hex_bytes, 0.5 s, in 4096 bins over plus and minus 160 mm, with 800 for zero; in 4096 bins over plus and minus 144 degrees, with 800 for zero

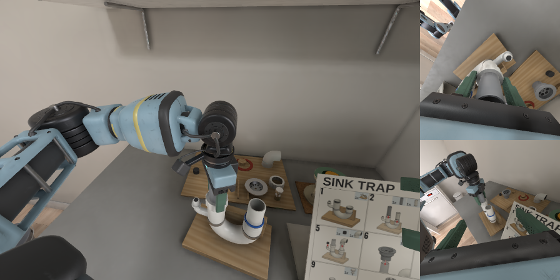R 275 205 147, -68 40 61, 68 4 73, 110. L 15 363 294, -1 100 0, -27 0 96, 58. Base. Camera 547, 0 55 84, 100 0 0

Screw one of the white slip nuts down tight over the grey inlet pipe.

8008008008008008000007FE7FC8038047FC7E858F800800800
